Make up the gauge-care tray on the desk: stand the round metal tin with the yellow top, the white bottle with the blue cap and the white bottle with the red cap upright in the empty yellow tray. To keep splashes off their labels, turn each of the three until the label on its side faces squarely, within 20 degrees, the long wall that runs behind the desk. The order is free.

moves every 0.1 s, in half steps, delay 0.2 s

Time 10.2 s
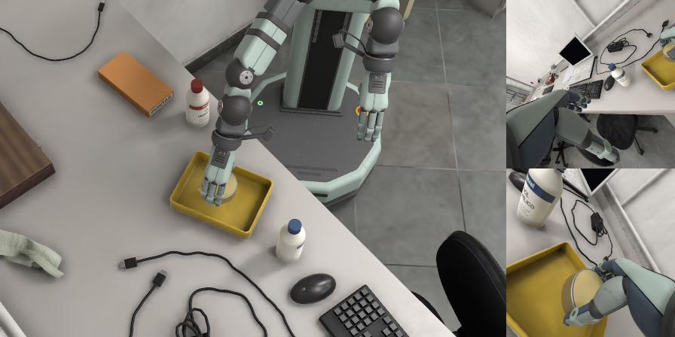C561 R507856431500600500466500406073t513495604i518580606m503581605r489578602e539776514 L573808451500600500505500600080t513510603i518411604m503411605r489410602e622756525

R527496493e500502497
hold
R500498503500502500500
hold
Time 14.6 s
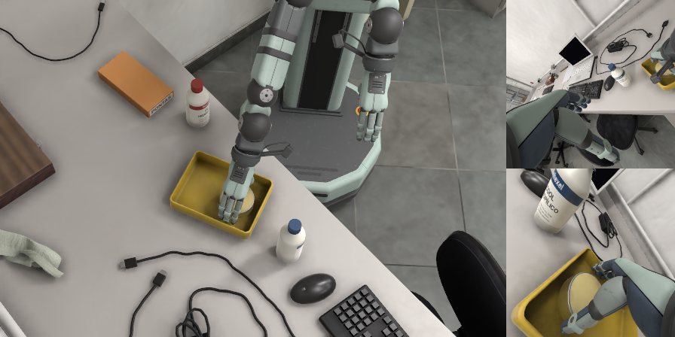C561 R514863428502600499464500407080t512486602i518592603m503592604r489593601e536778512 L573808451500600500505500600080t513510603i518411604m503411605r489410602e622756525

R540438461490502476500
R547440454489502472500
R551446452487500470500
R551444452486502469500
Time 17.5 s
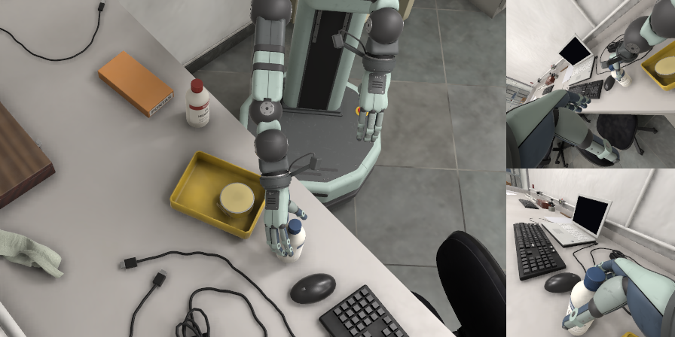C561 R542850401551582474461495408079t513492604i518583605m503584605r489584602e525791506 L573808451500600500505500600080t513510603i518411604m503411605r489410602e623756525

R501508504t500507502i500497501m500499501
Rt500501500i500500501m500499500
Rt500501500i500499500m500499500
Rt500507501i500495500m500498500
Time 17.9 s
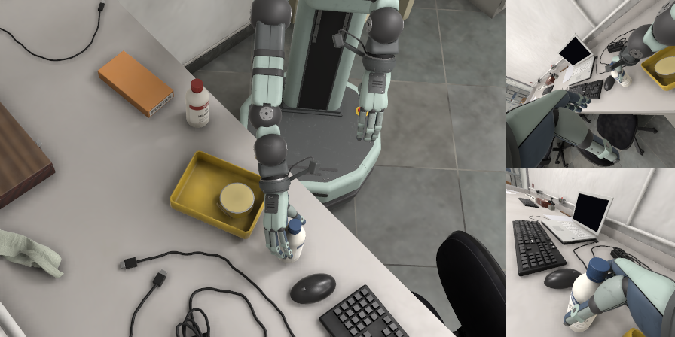C561 R542851401551582474461495408074t513496605i518583606m503583605r489584602e525792505 L573808451500600500505500600080t513510603i518411604m503411605r489410602e623756525

Rt500516502i500490501m500496500
Rt500498500i500503500m500501500
R500496503t500493498i500506499m500502500
Rt500489498
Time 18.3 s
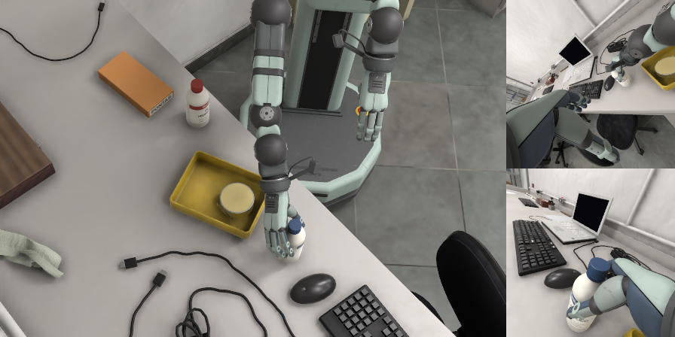C561 R542851401551582474461495408061t513505607i518577607m503581605r489584602e525792505 L573808451500600500505500600080t513510603i518411604m503411605r489410602e623756525

Rt500496499
R501498504
hold
hold
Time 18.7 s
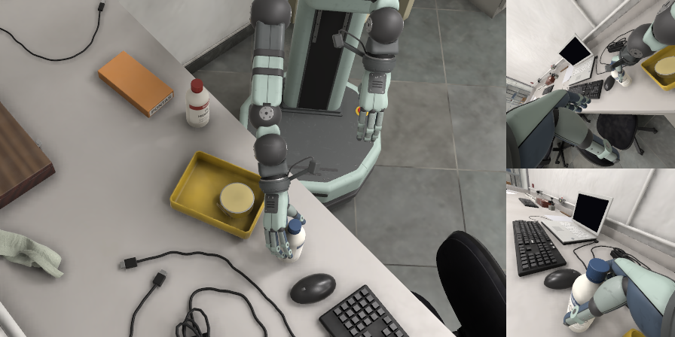C561 R542851401551582474461495408075t513495605i518583605m503583605r489584602e525792505 L573808451500600500505500600080t513510603i518411604m503411605r489410602e623756525

Rt500502500i500496500m500497500r500496500
Rt500504500i500494500m500495500r500494500
Rr500494500
Rt500503500i500495500m500495500r500494500
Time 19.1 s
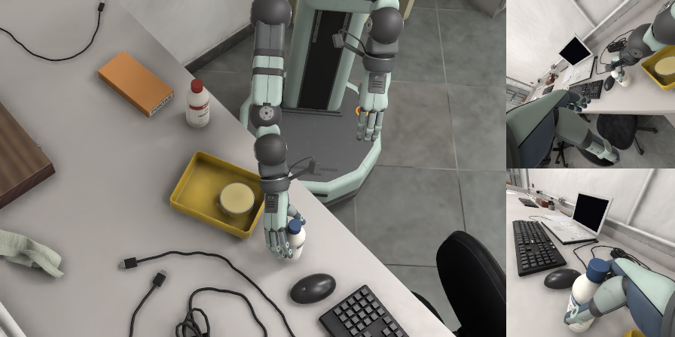C561 R542851401551582474461495408068t513498605i518578605m503580605r489579602e525792506 L573808451500600500505500600080t513510603i518411604m503411605r489410602e623756525

Rt500503500i500494500m500495500r500494500
Ri500494500m500495500r500494500
Rt500503500i500495500m500495500r500494500
Ri500495500m500495500r500495500
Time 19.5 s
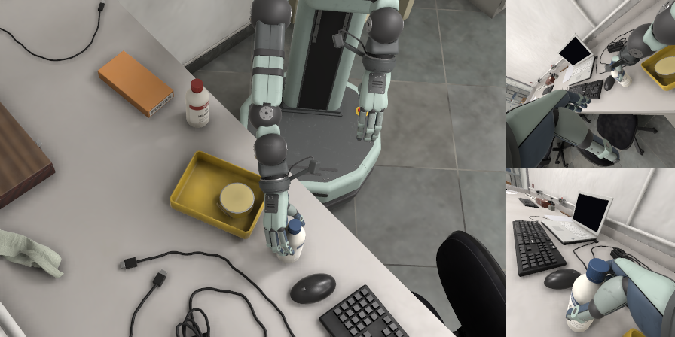C561 R542851401551582474461495408059t513501605i517572605m503575605r489573602e525792505 L573808451500600500505500600080t513510603i518411604m503411605r489410602e623756525

Rt500502500i500495500m500495500r500495500
Rt500502500i500495500m500495500r500495500
Rt500502499i500495500m500500499r500495500
Rt500503499i500495500r500495500
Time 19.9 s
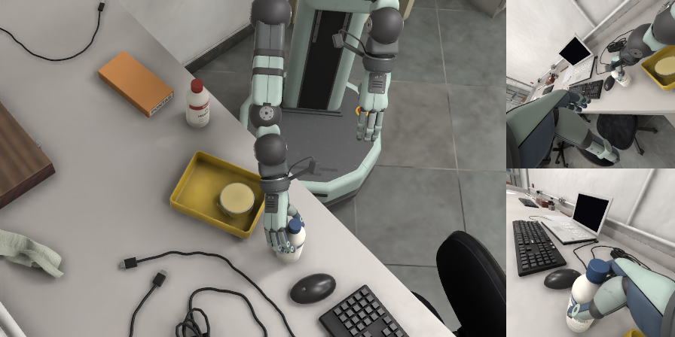C561 R542851401551582474461495408051t513504605i517567605m503569606r489566602e525792505 L573808451500600500505500600080t513510603i518411604m503411605r489410602e623756525

Rt500499500i501500500m500499500
Rt500509500i500496499m500496500r500499500
Rt501520499i500491498m500493499r500498500
Rt501527497i499486498m500492499r500496499
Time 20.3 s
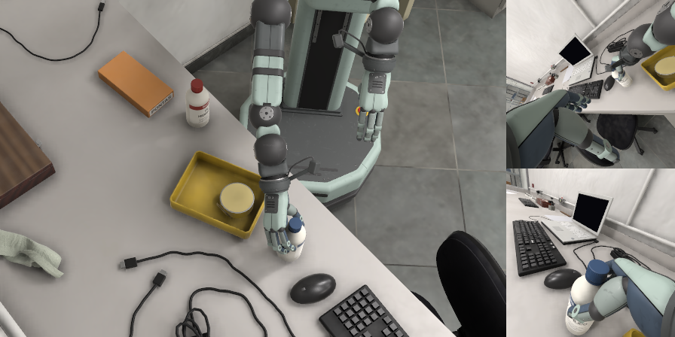C561 R542851401551582474461495408048t513505605i518564605m503567605r489564602e525792505 L573808451500600500505500600080t513510603i518411604m503411605r489410602e623756525

R500486503497504500500i499487498
R499464504497508500500t500527496i499484497m500490499r501495499
R491446511499518499500m500491498
R474442523500534500500
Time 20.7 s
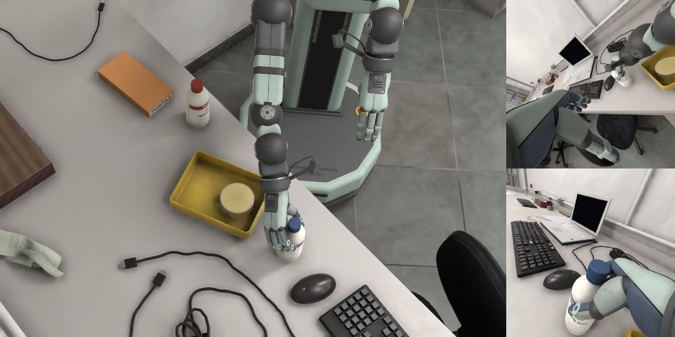C561 R542848400550582471458494409046t514506605i517563605m503566605r489563602e526789506 L573808451500600500505500600080t513510603i518411604m503411605r489410602e623756525

R460452531500546500500
R449468537500552500500
R445484538500554500500e538470519
R446492537500554500500e537486511
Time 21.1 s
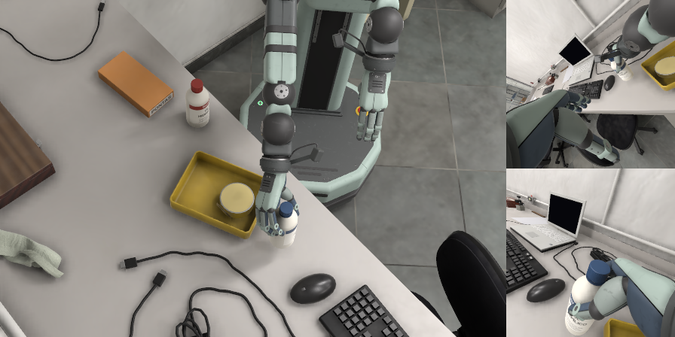C561 R532838407537582455428494430046t513506605i517563605m503566605r489563602e531776513 L573807451500600500505500600080t513510603i518411604m503411605r489410602e623756525

R448496535500554500500
R449498534500554500500
R448496535500556500500
R450496535500554500500
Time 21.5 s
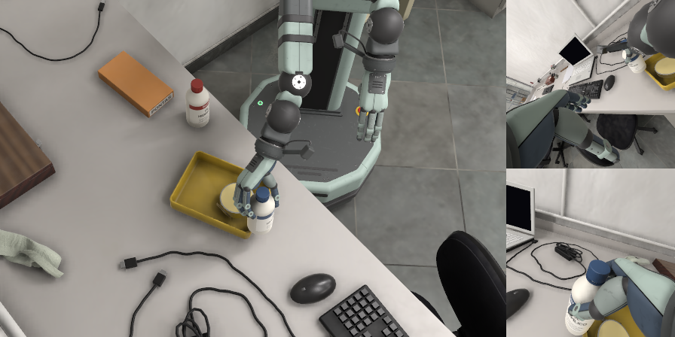C561 R520838412518581445408494460046t513506605i517563605m503566605r489563602e538773515 L573808451500600500505500600080t513510603i518411604m503411605r489410602e622756525

R449496534500552500500
R448496532500554500500
R448496532500554500500
R446498534500554500500
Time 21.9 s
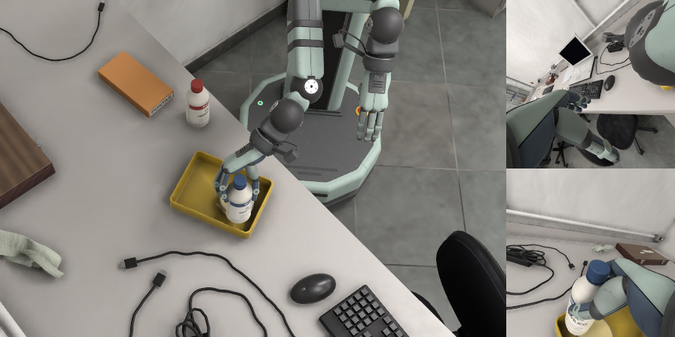C561 R508837419495581442400494501046t513506605i517563605m503566605r489563602e542778513 L573808451500600500505500600080t513510603i518411604m503411605r489410602e622756525

R445496535500552500500
R448496535500548500500
R452496534500540500500
R462496527500530500500t499527496
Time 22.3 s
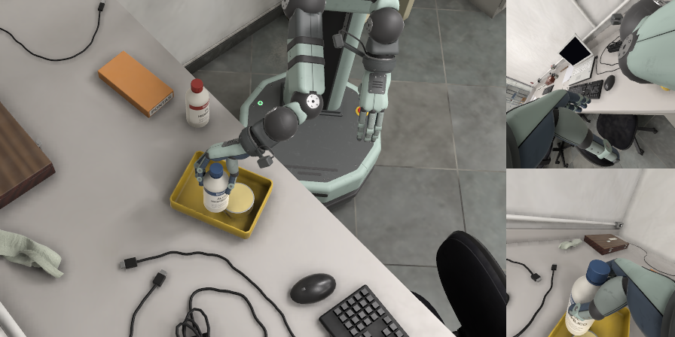C561 R493837427471582450410495544046t513506605i517562605m503566605r489563602e542790508 L573808451500600500505500600080t513510603i518411604m503411605r489410602e623756525

R474496520501520501500
R489498511
R499496507499502501500
hold
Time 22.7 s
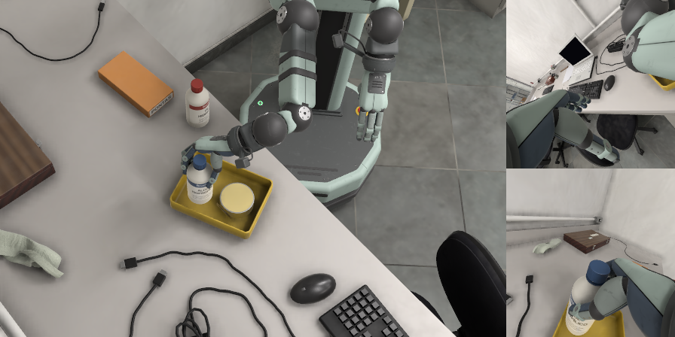C561 R488837429465582454416494554046t513506605i517562605m503566605r489563602e540797506 L573808451500600500505500600080t513510603i518411604m503411605r489410602e623756525

hold
hold
hold
R500500506
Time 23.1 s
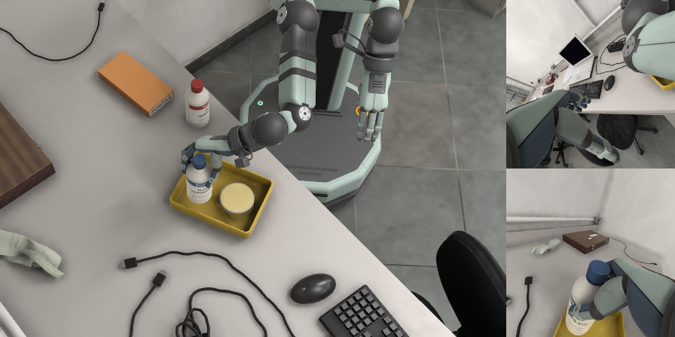C561 R488837430465581454416494554046t513506605i517562605m503566605r489563602e540797506 L573808451500600500505500600080t513510603i518411604m503411605r489410602e623756525

hold
hold
hold
R494522511501500499500
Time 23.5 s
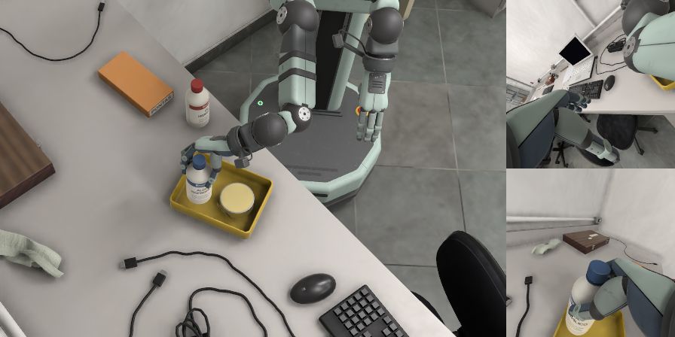C561 R488837430465581454416494554046t513506605i517562605m503566605r489563602e540797506 L573808451500600500505500600080t513510603i518411604m503411605r489410602e623756525

R491546514
R494548511
R497540508
R500528506
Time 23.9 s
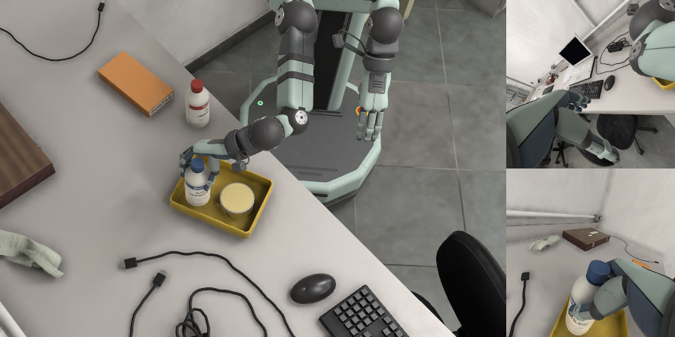C561 R487845431465582455416494554046t513506605i517562605m503566605r489563602e539798505 L573808451500600500505500600080t513510603i518411604m503411605r489410602e623756525

R503518506
R503508506
hold
hold
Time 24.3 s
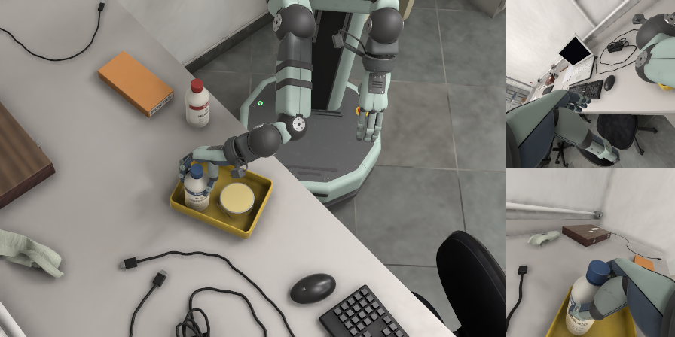C561 R487850431465582454416494554046t513506605i517562605m503566605r489563602e539800505 L573808451500600500505500600080t513510603i518411604m503411605r489410602e623756525

hold
Rt500514499i500493499m500496499r500498500
Rt499500500i500499500m500499500r500499500
Rt500499500i500501500m500501500r500501500
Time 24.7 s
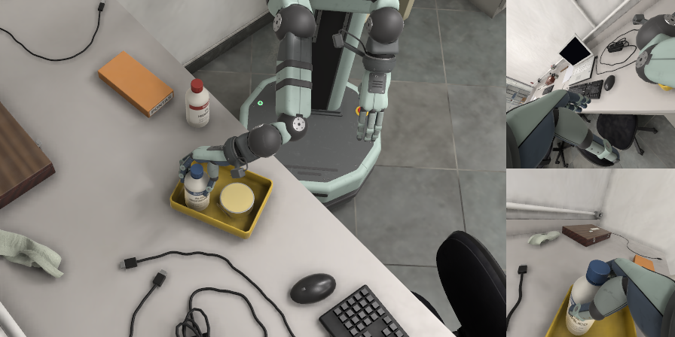C561 R487850431465582454416494554046t513505605i517563605m503566605r489563602e539800505 L573808451500600500505500600080t513510603i518411604m503411605r489410602e623756525

hold
Rt500501500i500501500m500501500r500502500
Rt499500500i500501500m500501500
Rt500496500i500505500m500505500r500505500
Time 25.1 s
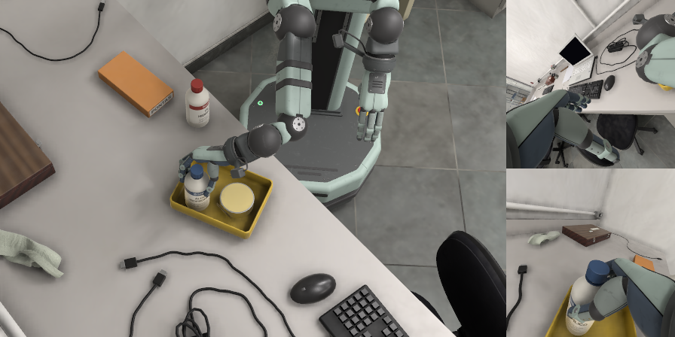C561 R487850431465582455416494554050t513503604i517564605m503568605r489565602e539800505 L573808451500600500505500600080t513510603i518411604m503411605r489410602e623756525

Rt500492500i500512500m500510500r500512500
Rt500490500i500516500m500512500r500515500
Rt500491499i500515500m500513500r500515500
Rt500493499i500510500m500510500r500511500
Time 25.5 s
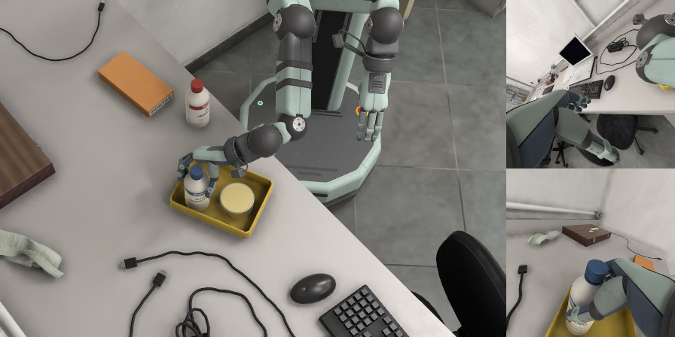C561 R487850431465582455416494554068t513495605i517576606m503577606r489576602e539800505 L573808451500600500505500600080t513510603i518411604m503411605r489410602e623756525

Rt500497499i500505499
Rt500499500
Rt500501501
Rt500503501
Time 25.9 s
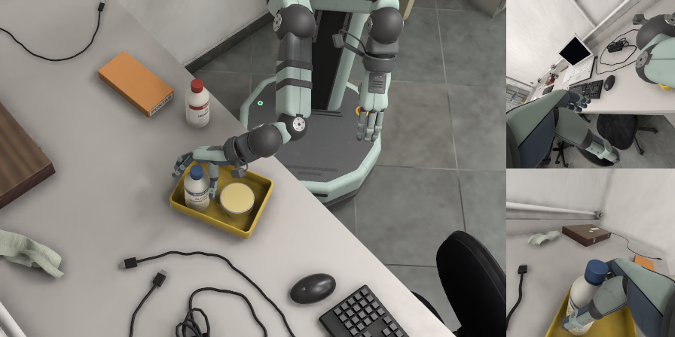C561 R487850431465582455416494554080t513489603i517583606m503586606r489587602e539800505 L573808451500600500505500600080t513510603i518411604m503411605r489410602e623756525

hold
hold
R499498504503490497500t500499500i500506499m501502500r500503500
R496498504506476497500
R497498506507466496500
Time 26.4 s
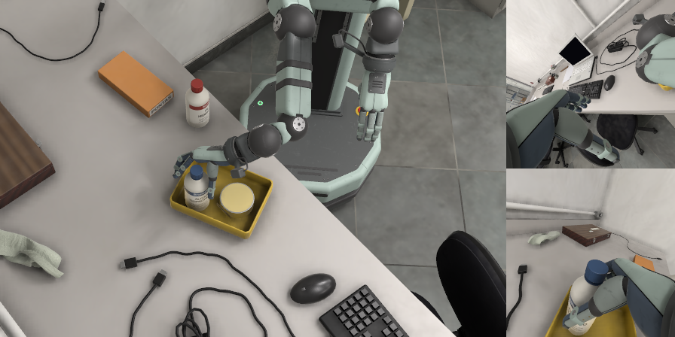C561 R487850431467583454415494552080t513492604i517584606m503587606r489587602e538798505 L573808451500600500505500600080t513510603i518411604m503411605r489410602e623756525

R499498504509460494500t500499500
R499496504510456493500
R499498504510452493500
R500498503511450494500e470452524
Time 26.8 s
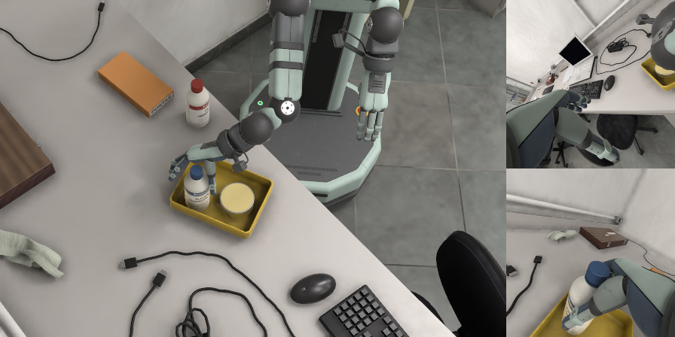C561 R487850431484587453403495524080t513491604i517588604m504588606r489590602e532782510 L573808451500600500505500600080t513510603i518411604m503411605r489410602e623756525

R501498501513452496500
R500496503513452499500
R500496503513450499500
R499496501514450500500
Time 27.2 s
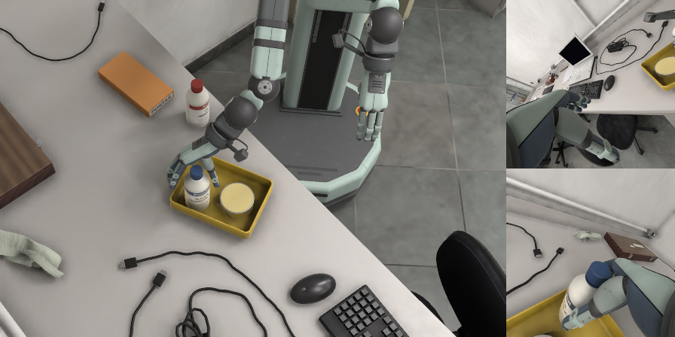C561 R487850431504591459401498485080t513490603i517588604m504588606r489590602e525772515 L573808451500600500505500600080t513510603i518411604m503411605r489410602e622756525

R500498500513450501500
R501498501511452503500
R503496503511450506500
R503496503510450507500
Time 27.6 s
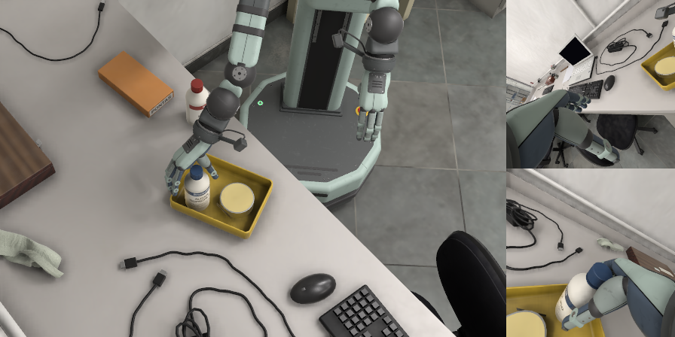C561 R488850431517595472414500449080t513490603i517588604m504588606r489590602e518768518 L573808451500600500505500600080t513510603i518411604m503411605r489410602e622756525

R504496501508450509500
R503498503507450510500
R503498503508452511500
R504498501508452511500
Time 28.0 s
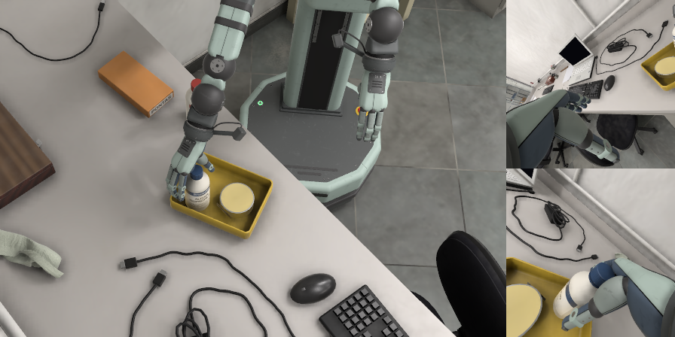C561 R488850432519597485439500420080t513490603i517588604m504588606r489590602e512768519 L573808451500600500505500600080t513510603i518411604m503411605r489410602e622756525

R503498503506450511500
R504496504503450511500
R504496504503450511500
R504498504504450513500
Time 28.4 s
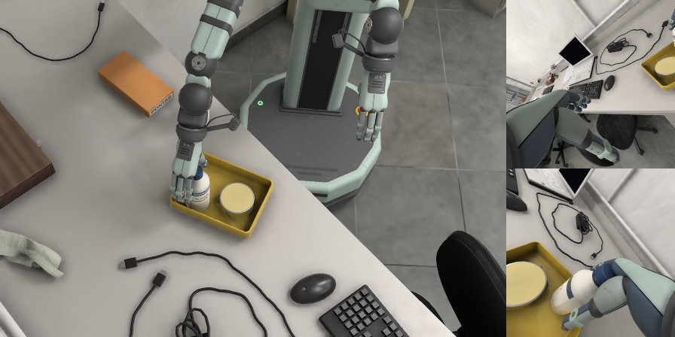C561 R488850432513599497478500403080t513490603i517588604m504588606r489590602e507770519 L573808451500600500505500600080t513510603i518411604m503411605r489410602e622756525

R504498504501452513500
R504498504500454511500
R504498504499458510500
R503498506500466508500
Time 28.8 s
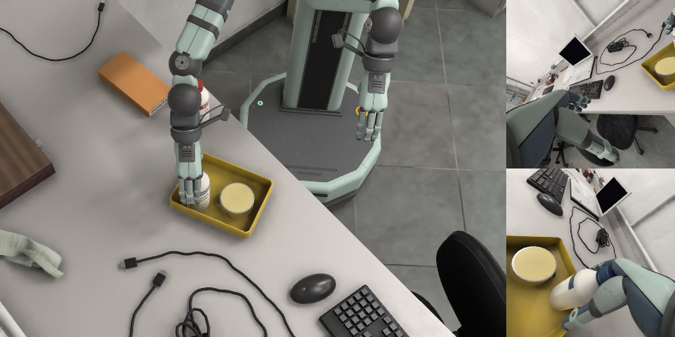C561 R488850432505600501510500401080t513490603i517588604m504588606r489590602e503774518 L573808451500600500505500600080t513510603i518411604m503411605r489410602e623756525

R503498506500476506500
R501498504499488504500
R503498503499496501500
hold
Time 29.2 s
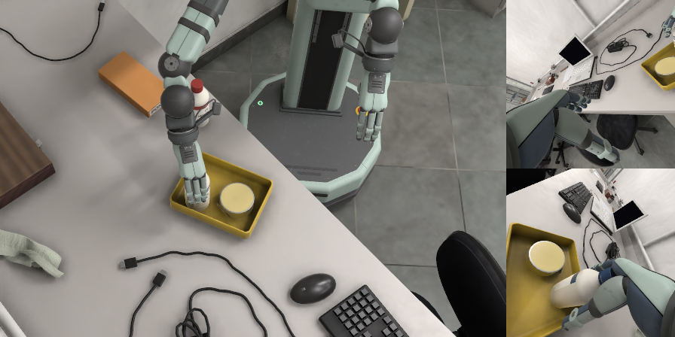C561 R488850433500600500529500404080t513490603i517588604m504588606r489590602e501776518 L573808451500600500505500600080t513510603i518411604m503411605r489410602e623756525

hold
hold
hold
R504498501
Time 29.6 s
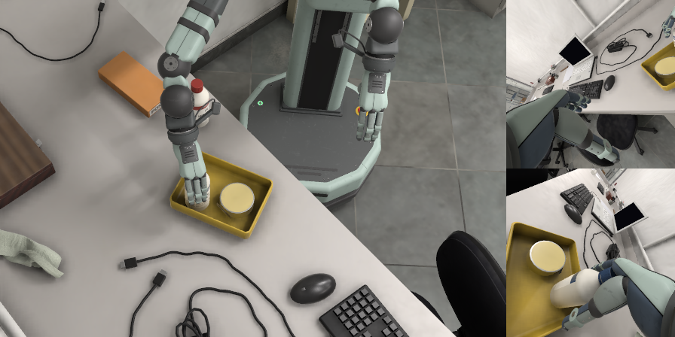C561 R488850433500600500530500404080t513490603i517588604m504588606r489590602e501776518 L573808451500600500505500600080t513510603i518411604m503411605r489410602e623756525

hold
R504498501
hold
hold
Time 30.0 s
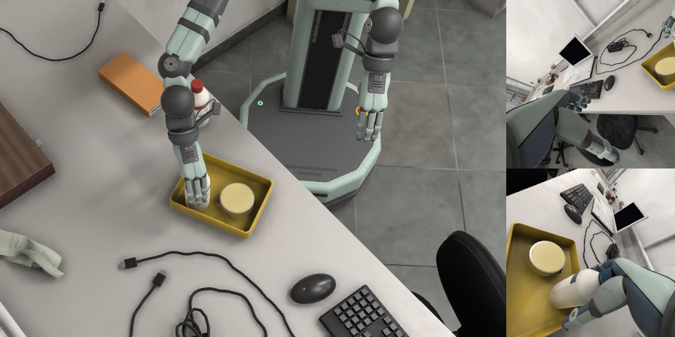C561 R489850433500600500529500404080t513490603i517588604m504588606r489590602e501776517 L573808451500600500505500600080t513510603i518411604m503411605r489410602e623756525

Ri500501500m500499500r501499500
Rt500503501i500498501m500496500r501495500
hold
Rt500503501i500496501m500496500r500496500
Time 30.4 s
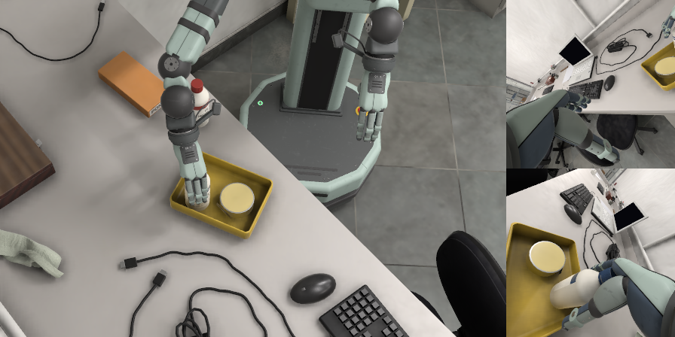C561 R489850432500600500529500404080t513491604i517588605m504586606r490586602e501776517 L573808451500600500505500600080t513510603i518411604m503411605r489410602e623756525

Rt500504501i500496501m500496500r500496500
Rt500505500i500495500m500496500r500496500
Ri500495500m500496500r500496500
Rt500503500m500496500r500496500
Rt500504500i500496500m500496500r500496500
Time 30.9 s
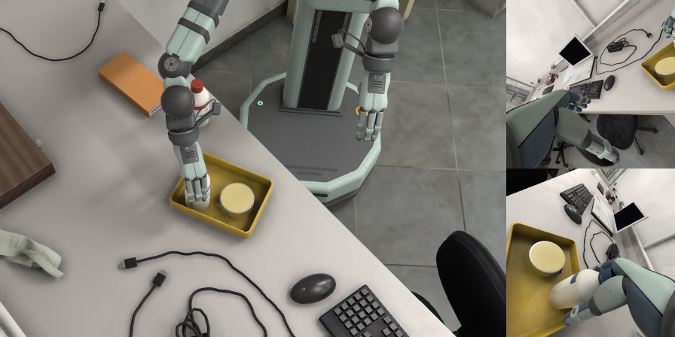C561 R489850432500600500529500404072t513497605i517582606m504581606r490581602e501776517 L573808451500600500505500600080t513510603i518411604m503411605r489410602e623756525

Rt500504500i500496500m500496500r500496500
Rt500504500i500496500m500495500r500496500
Rt500504500i500496500m500495500r500495500
Rt500504500i500496500m500495500r500495500
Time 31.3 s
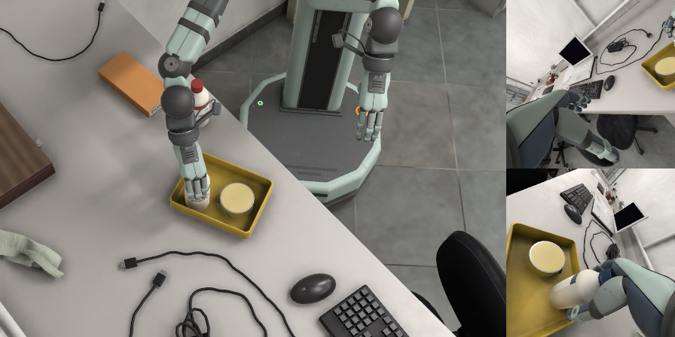C561 R489850432500600500529500404062t513501605i517577605m504577606r490577602e501776517 L573808451500600500505500600080t513510603i518411604m503411605r489410602e623756525

Ri500496500m500501500r500495500
Rt500503500i501496500r500495500
Rt500504500i501496500r500495500
Ri500501500r500495500
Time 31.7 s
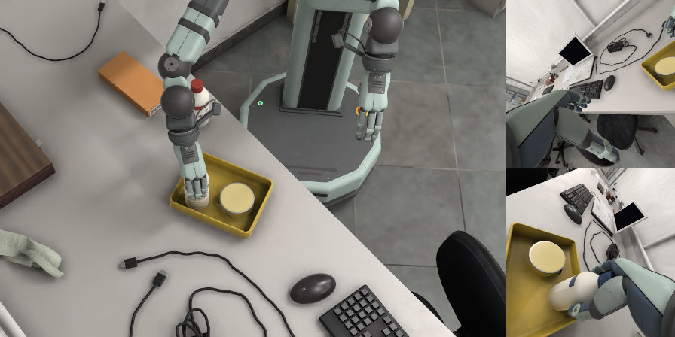C561 R489850432500600500529500404055t513505605i517573605m504574606r490571602e501776517 L573808451500600500505500600080t513510603i518411604m503411605r489410602e623756525

Rt500504500r499495500
Rt500507500i499495500m500497500r499501500
Rt501517498i500488499m500494499
R503496503500502500500t501525495i500483498m500492498
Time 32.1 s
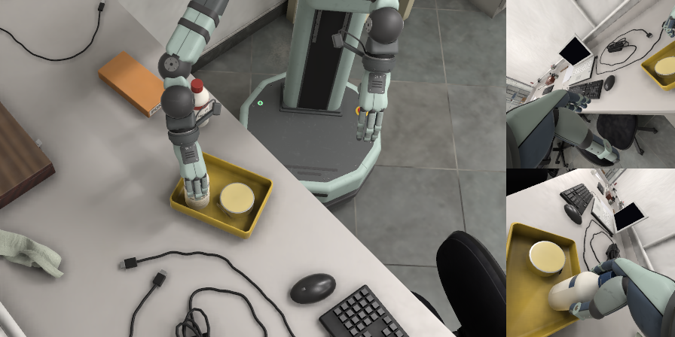C561 R489850432500600500529500404052t513509605i517573605m504575606r489565602e501776517 L573808451500600500505500600080t513510603i518411604m503411605r489410602e623756525

R501494501500512500500m500494499
R503490500500522500500t502526494i499481497m500492499r500499500
R506486500499530501500m500491499r500497500
R507484499499540501500
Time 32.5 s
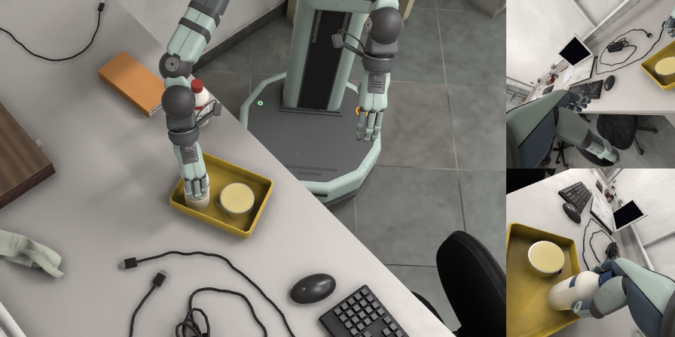C561 R488849432500600501521501402048t512511605i518572605m504573605r489567602e503774518 L572808451500600500505500600080t513510603i518411604m503411605r489410602e623756525

R504488499497546500500m500492499
R504492499499548499500
R503494497500550500500
R503496497500552500500
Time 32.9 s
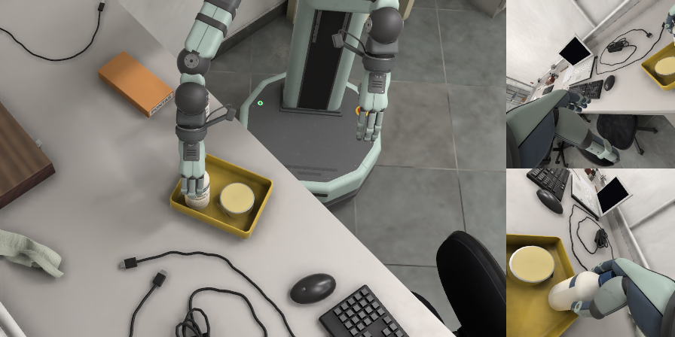C561 R489848432500600500492500400048t512511605i518571605m503572605r489565602e511769518 L573808451500600500505500600080t513510603i518411604m503411605r489410602e623756525

R504496499500550500500
R504498499500550500500
R503496497499550501500
R503496497499550501500
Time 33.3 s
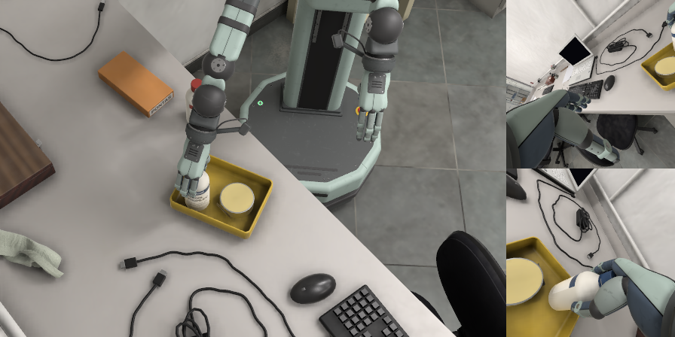C561 R489848431501600500455500411048t512511605i518571605m503572605r489565602e520770517 L573808451500600500505500600080t513510603i518411604m503411605r489410602e622756525

R503496497500550500500
R503498500500550500500
R503496500500546500500
R503496500500542500500
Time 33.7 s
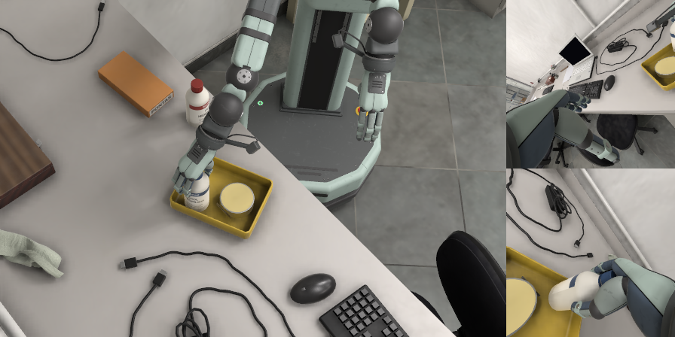C561 R489848430500600500425500434048t512511605i518571605m503572605r489565602e526775513 L573808451500600500505500600080t513510603i518411604m503411605r489410602e622756525

R501496501501532501500
R501498501501524501500
R500498503499512501500
R501496504
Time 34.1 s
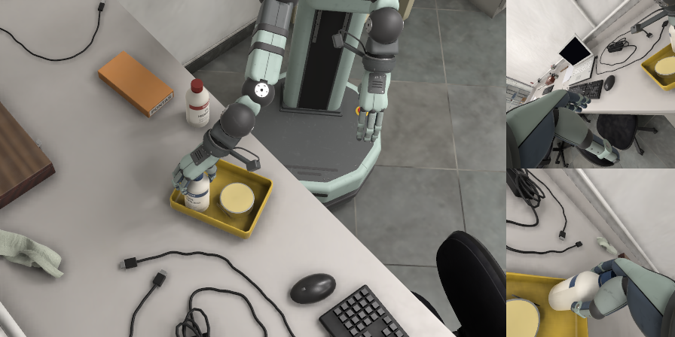C561 R489848429500600501409501459048t512511605i518571605m503572605r489565602e530782509 L573808451500600500505500600080t513510603i518411604m503411605r489410602e622756525

R501494504500500500500
hold
hold
hold
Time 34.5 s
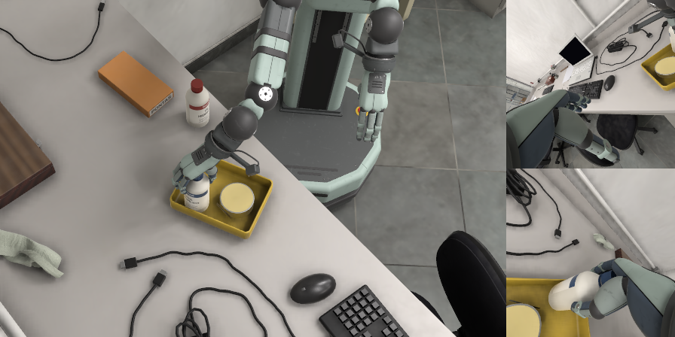C561 R489847429500600500408500462048t512511605i518571605m503572605r489565602e530782509 L573808451500600500505500600080t513510603i518411604m503411605r489410602e623756525

Rt504526494
hold
hold
hold
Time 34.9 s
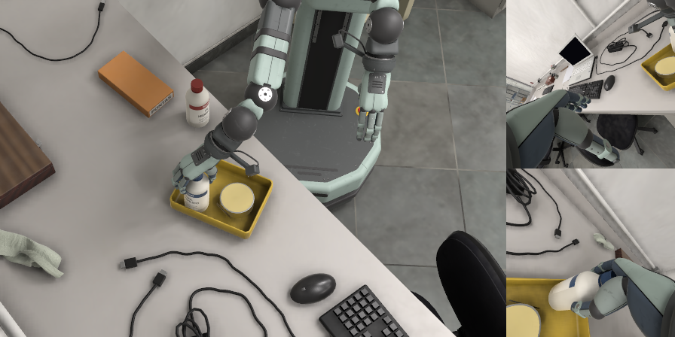C561 R489848429500600500408500462048t514511605i518571605m503572605r489565602e530782509 L573808451500600500505500600080t513510603i518411604m503411605r489410602e623756525

R503500508503500503500
R504506510506500503500t501525494
R506510509504500501500
R504508507501500501500
